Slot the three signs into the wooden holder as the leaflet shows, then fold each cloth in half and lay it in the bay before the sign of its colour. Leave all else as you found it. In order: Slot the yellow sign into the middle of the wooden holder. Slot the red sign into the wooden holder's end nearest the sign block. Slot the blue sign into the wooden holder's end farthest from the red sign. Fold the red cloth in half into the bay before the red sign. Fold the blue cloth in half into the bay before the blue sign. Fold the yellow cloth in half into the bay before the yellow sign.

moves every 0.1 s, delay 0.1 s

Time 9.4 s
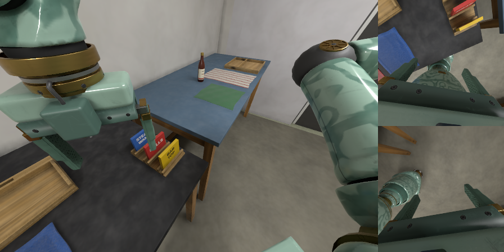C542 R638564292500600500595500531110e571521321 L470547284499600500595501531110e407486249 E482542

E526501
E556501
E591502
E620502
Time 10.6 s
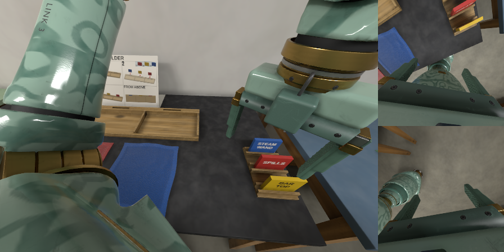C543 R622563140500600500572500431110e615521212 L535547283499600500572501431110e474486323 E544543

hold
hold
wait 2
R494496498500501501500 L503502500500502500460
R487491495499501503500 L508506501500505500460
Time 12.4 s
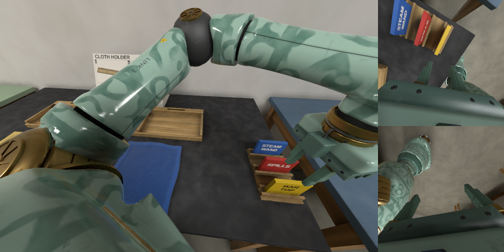C543 R569531132463593497548516413110e610502200 L567572286499600500509500400042e506513325 E545543

R459468534504515510500 L519514502500513499500
R464470541505516509500 L512509501500508499500
R472472547506517508500 L505504501
R479475551506518507500
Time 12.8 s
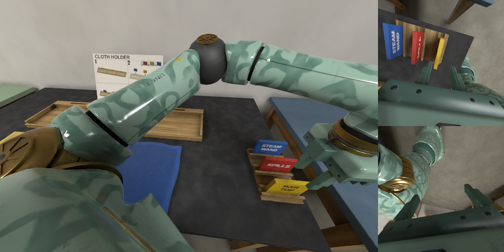C543 R552518145452587510527525407110e606497203 L575578287499600500490500400042e512521323 E545543

R489479554506519505500 L500499500
R498483554506520503500
R508487554506520501500e497507519
R514491550505519500500e515523501
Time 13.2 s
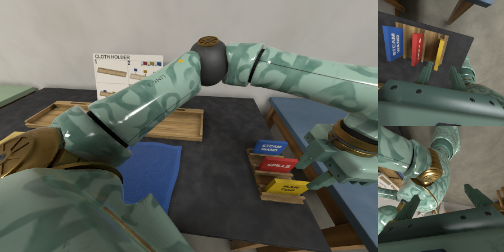C543 R547509167451582530500534406110e602496211 L575579287500600500490500401042e512521323 E545543

R518496540503516499500e540545459
R519501528502513498500e548557420
R520503522501512498500e535554409
R522504523501512498500e515543413
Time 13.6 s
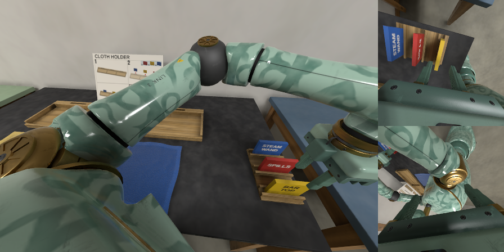C543 R554507185461581543479538410110e615512197 L575579287500600500490500401042e512521323 E545543

R531508528500515497500e500539410
R540513529499517495500e487532409
R548520522497517494500e475525418
R551525515495517494500e473519435
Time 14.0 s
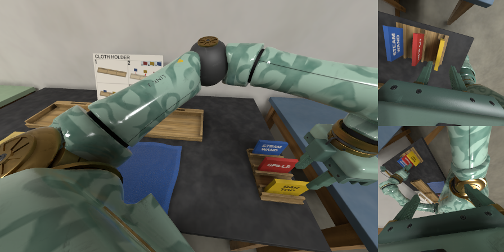C543 R567511196474583549463538415110e617528161 L575579287500600500490500401042e512522323 E545543

R552530509494516494500
R552533503492515494500
R548536494491513494500
R545539488490512495500e459495457
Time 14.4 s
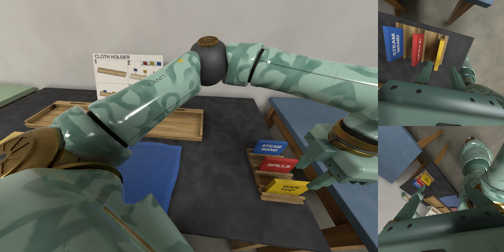C543 R589522200491589545448534422110e605534138 L575579287500600500490500401042e512521323 E545543

R540541482489511496500e461493465
R536543479488509497500e467494474
R532545474487508498500e471494480
R527546472487506499500
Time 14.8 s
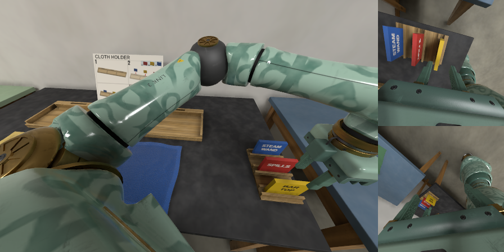C543 R606539194501595531438525426110e589532123 L575579287500600500490500401042e512521323 E545543

R521547469487505500500
R516547467487504501500
R513544468487503501500
R510538472489502501500e489496495
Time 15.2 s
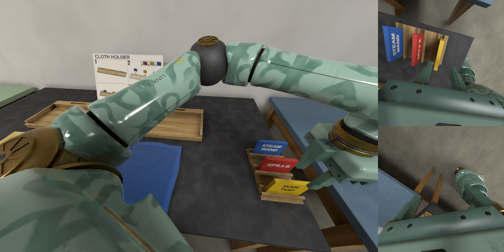C543 R616559181502599513432511428110e579529117 L575578287500600500490500401042e512521323 E545543

R506528479492502501500e494499497
R503517487495501501500
R501507494497500500500
hold
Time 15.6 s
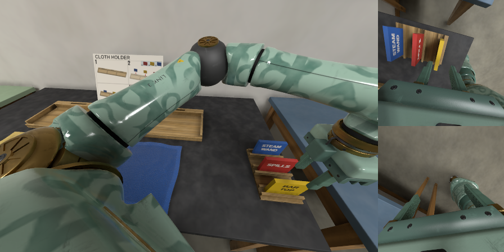C543 R619572172500600501430501428110e576528116 L575579287500600500490500401042e512522323 E545543

hold
hold
hold
L500501500
L500506501
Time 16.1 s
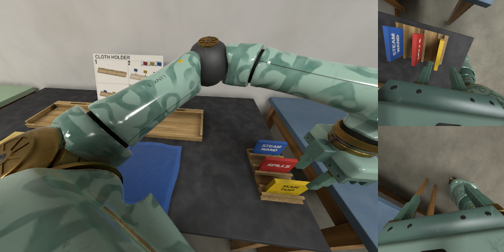C543 R619572172500600500430500428110e576528116 L575579287500600500490500401042e512522323 E545543

L501514503
L502526505500501500500
L503536505
L502539504
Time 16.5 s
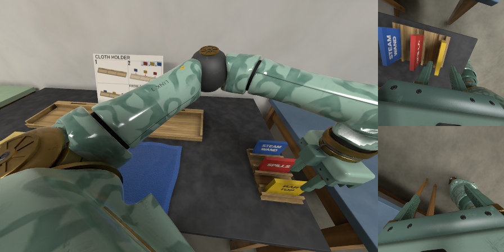C543 R619572172500600500430500428110e576528116 L576587289500600500489500401042e513526324 E545543

L501535501
L499525500501500499500
L499515500501500499460
L500507500500500499460
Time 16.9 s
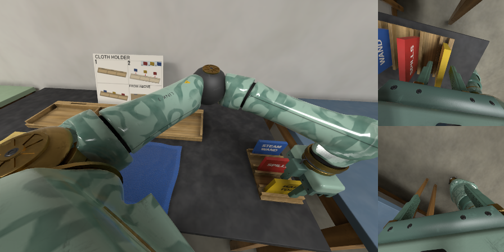C543 R619572172500600500430500428110e576528115 L576600289500600501489501401042e513535324 E545543

L500503500500500500463
hold
hold
R500500500
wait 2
L499495500
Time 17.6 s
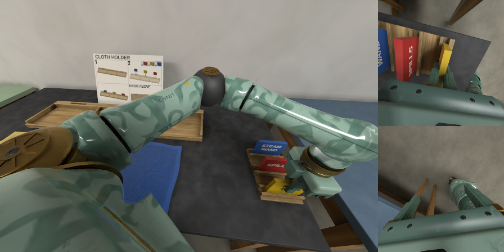C543 R619572172500600500430500428110e576528116 L577601289500600500489501401011e514536324 E545543

L498487500
L494474500
L485467501
L467475504
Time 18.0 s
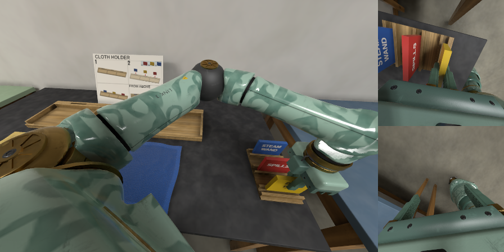C543 R619572172500600500430500428110e576528115 L575594289500600501489501401011e512533325 E545543

L451488506e466490527
L442497509
L442499512
L446500516
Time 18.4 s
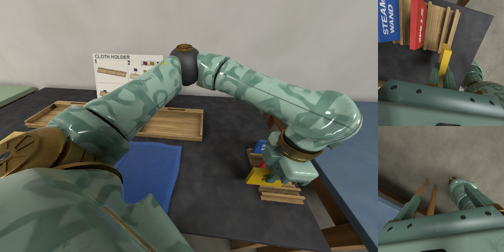C543 R619572172500600500430500428110e576528115 L555589292501600501489501401011e500527334 E545543

L450500519
L455501524
L459501527
L461501529
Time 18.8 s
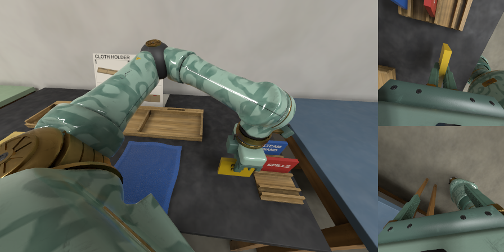C543 R619572172500600500430500428110e576528115 L535589301501600500489501401011e480526344 E545543

L462500530
L462501530
L462501530
L462501531
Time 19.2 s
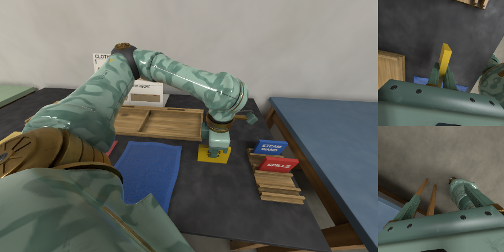C543 R619572172500600500430500428110e576528115 L520589313501600500489500401011e459528348 E545543

L461500531
L462501531
L462501531
L462501531
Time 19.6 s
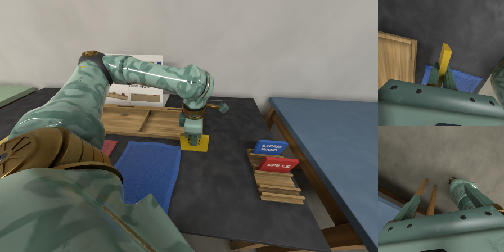C543 R619572172500600500430500428110e576528115 L504590326500600500489500401011e436532345 E545543

L462500530
L462500530
L462501531
L462501532500499500500
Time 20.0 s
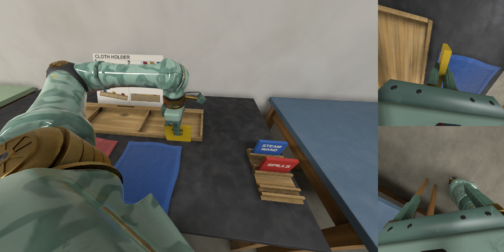C543 R619572172500600500430500428110e576528115 L489590338500600500489500401011e418537338 E545543

L462501532
L462500531
L462500530501500501500
L463500530
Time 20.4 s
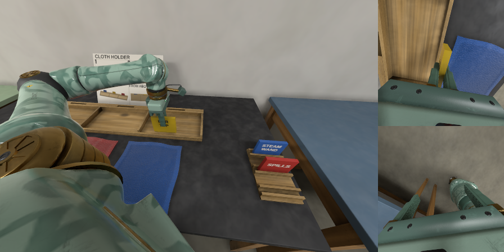C543 R619572172500600500430500428110e576528115 L473590351501600499489499401011e405540329 E545543

L462501531
L462501531
L462500531
L463500530e492504492
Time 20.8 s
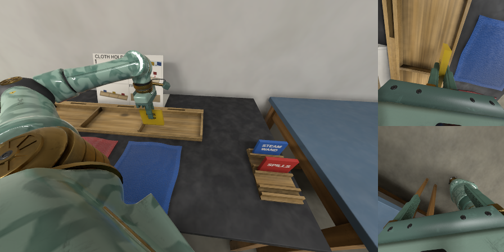C543 R619572172500600500430500428110e576528115 L458591364500600499489499401011e399541323 E545543

L463500530e494504494
L463500530e497503497
L462500531e499501499
L463500531e501501502
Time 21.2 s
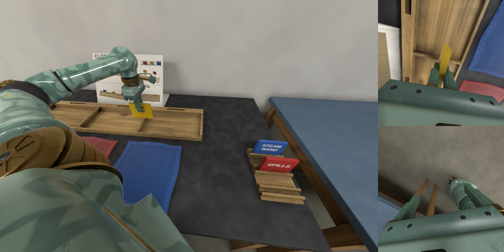C543 R619571172500600500430500428110e576528115 L442590376500600499489499401011e397542320 E545543

L463500531e503500504
L463500531
L463500531
L463500531
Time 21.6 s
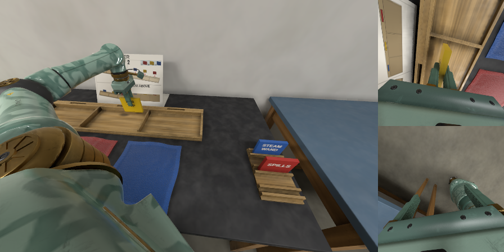C543 R619571172500600500430500428110e576528115 L426590389501600499489499401011e398542322 E545543

L464500530
L466500529
L470500526
L477500520
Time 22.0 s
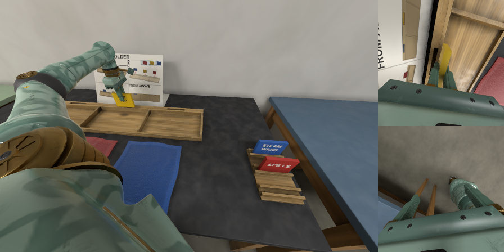C543 R619571172500600500430500428110e576528115 L411591400501600498489498401011e404540328 E545543

L486500513e514495510
L494499507e507495505
hold
hold
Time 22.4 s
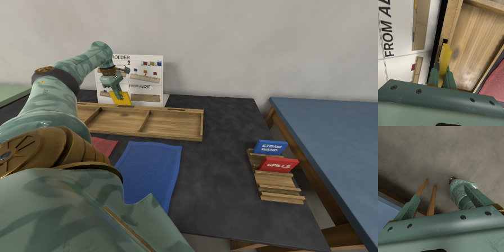C543 R619572172500600500430500428110e576528115 L406591405500600499489499401011e411539333 E545543

hold
hold
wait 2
L503501499
L505502499
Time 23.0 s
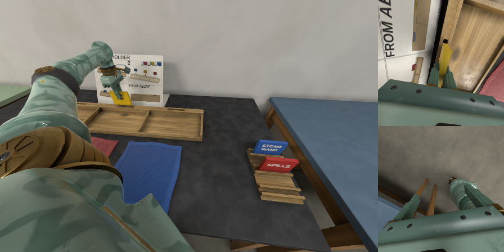C543 R619572172500600500430500428110e576528115 L406591406500600499489499401011e411539333 E545543

L505505499
L504508499
L503510499
L501511500
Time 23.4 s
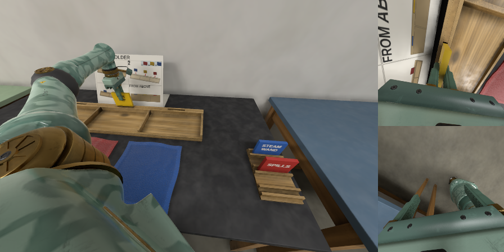C543 R619572172500600500430500428110e576528115 L408594405500600499489499401011e410539333 E545543

L500513500
L500514500
L500511500
L500506500
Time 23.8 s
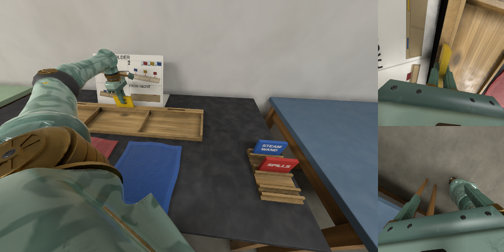C543 R619572172500600500430500428110e576528115 L409599405500600499489499401011e411540333 E545543

L500503500
hold
L500503500500500500500
hold
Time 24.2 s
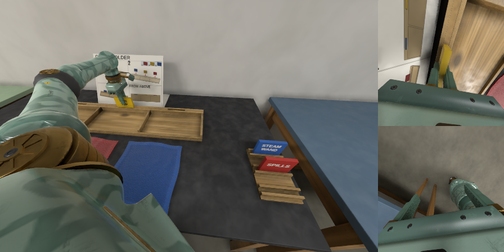C543 R619572172500600500430500428110e576528116 L409600405500600499489499401011e411541334 E545543

hold
L500503500500500500531
hold
hold
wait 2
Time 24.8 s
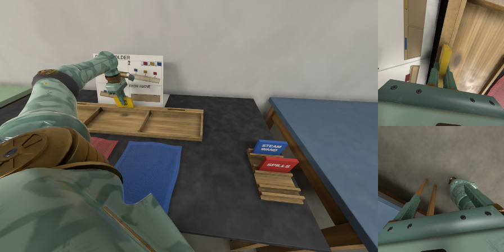C543 R619572172500600500430500428110e576528116 L409600405500600500489500401011e410541333 E545543

hold
hold
hold
hold
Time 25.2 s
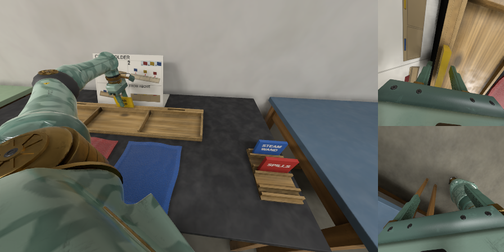C543 R619572172500600500430500428110e576528115 L409601405500600500489500401042e410541333 E545543

L499493500
L500485500
L502471498
L507462495
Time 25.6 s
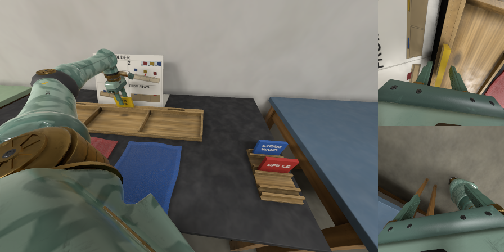C543 R619572172500600500430500428110e576528115 L409597405500600500489500401042e410540333 E545543

L522467486
L538481477
L548492472
L551498470
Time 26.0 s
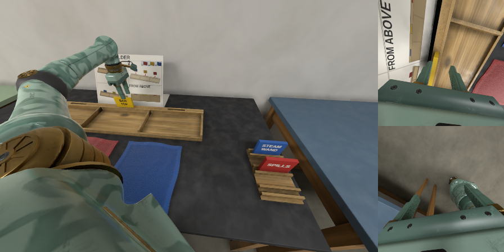C543 R619572172500600500430500428110e576528115 L420586399500600501489501401042e405540329 E545543

L551500469
L551500469e498503498
L551500470e502502502
L551501470e505500505
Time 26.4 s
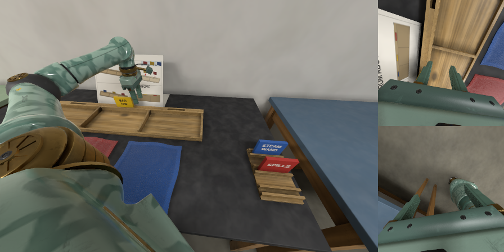C543 R619571172500600500430500428110e576527115 L441585387499600501489501401042e402540326 E545543

L552500469
L551500469
L551501470
L552501470e519494516
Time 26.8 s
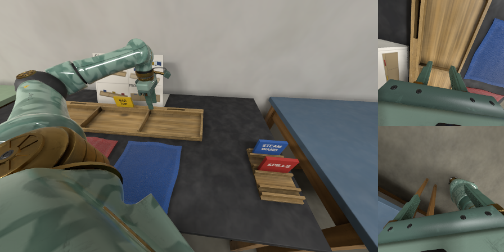C543 R619571172500600500430500428110e576528115 L461585375499600501490501401042e405540328 E545543

L552501469e522491517
Re499497499 L551500469e526490518
L550501470e529491519
L550500471e534489519
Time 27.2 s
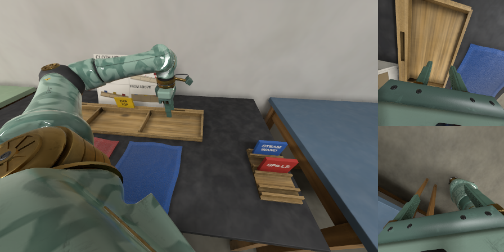C543 R619573172500600500430500428110e577528116 L483586363499600501489501401042e414537336 E545543

L550500471
L551499470499501499500
L550500470
L550500470
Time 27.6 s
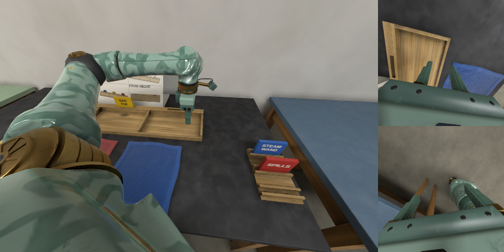C543 R619572172500600500430500428110e576527116 L504586351500600501489501401042e429532343 E545543

L550500471
L551500471
L551500470
L551500470
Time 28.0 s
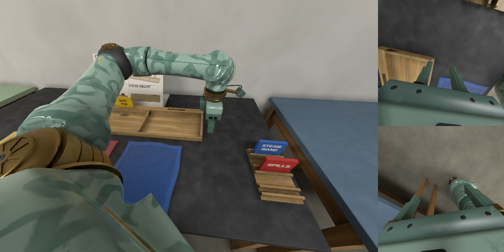C543 R619572172500600500430500428110e576527115 L525586339500600501489501401042e450528347 E545543

L550500471
L550500471
L551500471
L551499471
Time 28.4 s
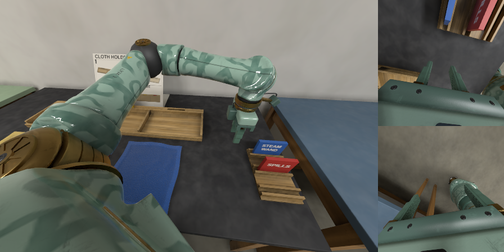C543 R619572172500600500430500428110e576527115 L546586326499600501489501401042e473526345 E545543

L551499471
L550500471
L547500473
L542500476
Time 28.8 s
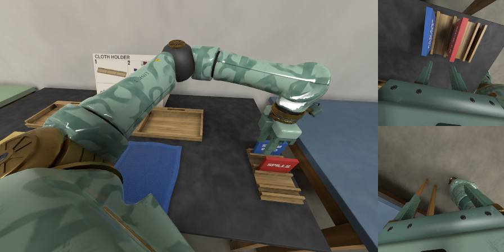C543 R619572172500600500430500428110e576527115 L567586314500600501489501401042e495525337 E545543

L531500483
L520500489
L509499496
hold
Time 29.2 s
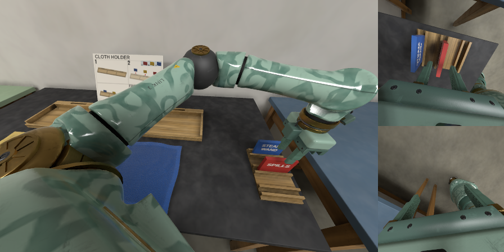C543 R619572172500600500430500428110e576527116 L578586308500600501489501401042e508526328 E545543

L500500501500500500500
L500500500
hold
hold
